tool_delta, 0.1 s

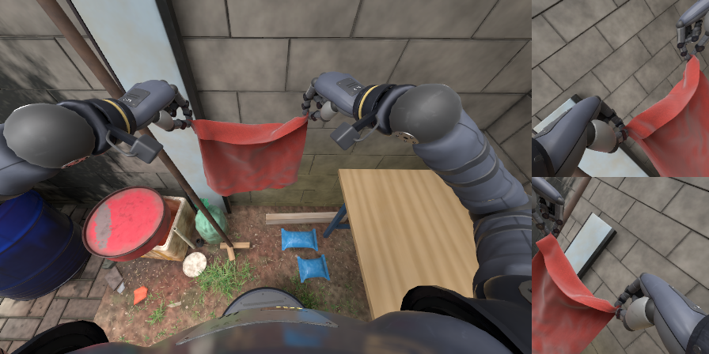R 93 285 369, -25 87 43, -44 -50 75, 0, tips 10 42 122, 17 53 124, 7 45 63, -10 43 56, -22 42 51. L -168 284 345, 17 87 47, -30 50 -81, 0, tips 17 -42 123, 17 -52 125, 7 -45 63, -10 -43 56, -22 -42 51. Base. Head -5 55. Camera 1496, 0 82 57, 100 0 0

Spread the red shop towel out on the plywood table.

R500499499500500500500t509527487i505473485m500500501r500500500l501500500 L501501499500500500500t502474486i505527484m500500500r500500500l500500500 B548500500 E501500
